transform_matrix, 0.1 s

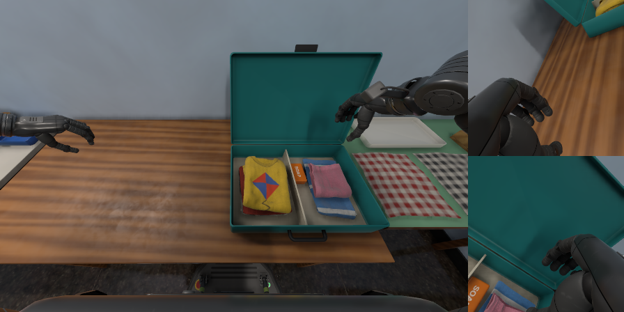R 448 -323 283, 6 0 -100, 100 0 6, 60, tips 15 9 124, 21 84 125, 4 84 125, -12 85 121, -27 84 111. L 450 506 202, 13 -17 -98, -58 79 -21, 36, tips 15 -21 124, 21 -72 125, 4 -72 125, -13 -73 122, -28 -74 110. Base. Head 0 48. Camera 101 1 587, 62 0 -78, 0 -100 0
right matrix: 0.002 0.998 0.063 0.448 1.000 -0.001 -0.003 -0.323 -0.003 0.063 -0.998 0.283; gripper: 0.060; thumb: 0.015 0.009 0.124; index: 0.021 0.084 0.125; middle: 0.004 0.084 0.125; ring: -0.012 0.085 0.121; little: -0.027 0.084 0.111
left matrix: -0.806 -0.579 0.126 0.450 -0.592 0.788 -0.168 0.506 -0.002 -0.210 -0.978 0.202; gripper: 0.036; thumb: 0.015 -0.021 0.124; index: 0.021 -0.072 0.125; middle: 0.004 -0.072 0.125; ring: -0.013 -0.073 0.122; little: -0.028 -0.074 0.110
base: 0.000 0.000 0.000
head: 0.001 0.837

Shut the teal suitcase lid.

right matrix: 0.002 0.997 0.076 0.449 1.000 -0.002 0.005 -0.322 0.005 0.076 -0.997 0.288; little: -0.027 0.088 0.109
left matrix: -0.806 -0.579 0.125 0.450 -0.592 0.788 -0.169 0.506 -0.001 -0.210 -0.978 0.202; thumb: 0.015 -0.022 0.124; middle: 0.004 -0.071 0.125; ring: -0.013 -0.072 0.122
